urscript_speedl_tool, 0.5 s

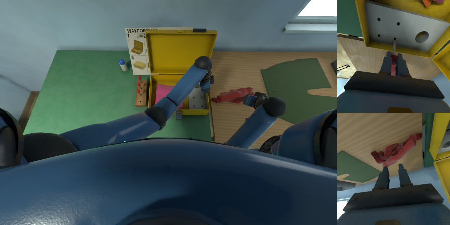R 422 635 314, 17 83 53, -95 0 30, 28. L 218 683 407, 30 96 0, 0 0 100, 17. Base. Head 0 69. Camera 834, 0 93 36, 100 0 0

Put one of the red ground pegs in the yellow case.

speedl(in_tool([0.000, 0.000, 0.000, 0.00, 0.00, 0.00]), a=5) # right
rq_move(178) # right
speedl(in_tool([0.009, 0.001, 0.030, 0.00, 0.03, 0.00]), a=5) # left
rq_move(236) # left
set_base([0.000, 0.000, 0.000])
set_head([0.00, 0.00])
